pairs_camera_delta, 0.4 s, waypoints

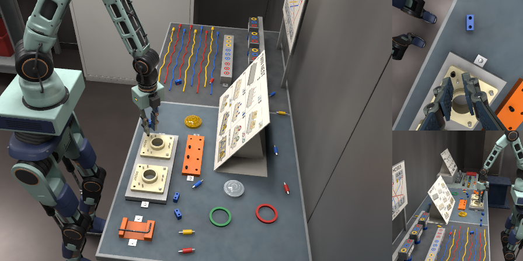R -168 -14 1306, -5 72 69, 79 -40 47, 19. Base. Camera 1001, 4 -71 -70

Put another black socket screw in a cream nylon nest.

position x=+74 y=+7 z=-18 rotation rx=+1.8 ry=-26.3 rz=-25.1 grip=+4 | base forward=+0 left=+0 turn_left=+0.0
